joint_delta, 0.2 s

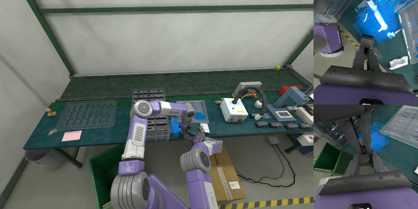R joints -47 101 -62 74 126 78 51, 521 187 44, 7 82 -57, 100 -9 0, 39. L joints 40 66 52 86 -73 66 -59, 523 213 72, 0 -9 -100, 100 -8 0, 14. Torso joints 222. Camera 29 51 909, 50 43 -75, 66 -75 0

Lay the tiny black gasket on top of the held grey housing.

R500500500500500500500494 L494503493503488497512499
